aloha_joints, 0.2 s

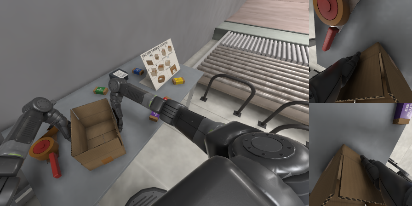R joints 55 12 -46 56 72 -95 129, 528 -21 114, -8 89 -45, -31 -45 -84, 23, tips 56 104 75, 20 136 105, 4 148 108, -17 136 107, -36 115 94. L joints 60 12 -45 45 71 -101 112, 534 68 114, -23 -86 -46, 23 -51 83, 24, tips 57 -104 74, 23 -137 104, 4 -148 107, -18 -137 106, -37 -115 94. Torso joints 339. Base. Head -32 46. Camera 69 -43 671, 58 -37 -73, -53 -85 1
[1.043, 0.204, -0.784, 0.789, 1.245, -1.763, 1.956, 0.25, 0.057, -0.104, 0.074, 0.023, -0.137, 0.104, 0.004, -0.148, 0.107, -0.018, -0.137, 0.106, -0.037, -0.115, 0.094, 0.966, 0.207, -0.796, 0.985, 1.262, -1.664, 2.258, 0.24, 0.056, 0.104, 0.075, 0.020, 0.136, 0.105, 0.004, 0.148, 0.108, -0.017, 0.136, 0.107, -0.036, 0.115, 0.094, 0.339, 0.000, 0.000, 0.000, -0.560, 0.803]

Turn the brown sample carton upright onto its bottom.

[1.036, 0.234, -0.769, 0.789, 1.253, -1.762, 1.939, 0.25, 0.057, -0.104, 0.074, 0.023, -0.137, 0.104, 0.004, -0.148, 0.107, -0.015, -0.138, 0.104, -0.036, -0.114, 0.095, 0.947, 0.247, -0.778, 1.021, 1.275, -1.671, 2.254, 0.24, 0.056, 0.104, 0.075, 0.019, 0.137, 0.105, 0.005, 0.148, 0.108, -0.017, 0.131, 0.111, -0.036, 0.117, 0.092, 0.339, 0.000, 0.000, 0.000, -0.558, 0.803]
